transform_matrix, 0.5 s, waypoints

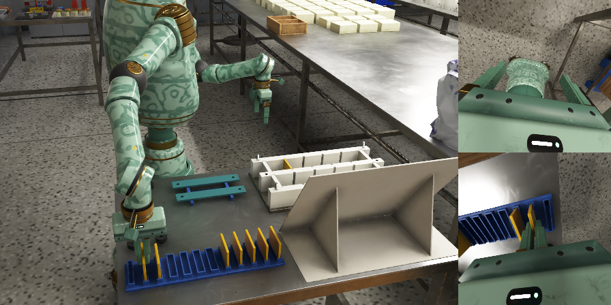R -115 -766 856, 0 0 -100, -100 -1 0, 5. L 411 12 836, 0 0 -100, 0 -100 0, 110. Base. Camera -110 -1563 1545, 21 86 -47, 97 -24 1
right matrix: 0.006 -1.000 0.000 -0.115 -1.000 -0.006 -0.005 -0.766 0.005 0.000 -1.000 0.856; gripper: 0.005
left matrix: 1.000 0.001 -0.002 0.411 0.001 -1.000 0.001 0.012 -0.002 -0.001 -1.000 0.836; gripper: 0.110
base: 0.000 0.000 0.000

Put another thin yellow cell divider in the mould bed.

right matrix: 0.005 -1.000 0.002 -0.096 -1.000 -0.005 -0.004 -0.756 0.004 -0.002 -1.000 0.939; gripper: 0.000
left matrix: 1.000 0.001 -0.001 0.412 0.001 -1.000 0.000 0.013 -0.001 0.000 -1.000 0.836
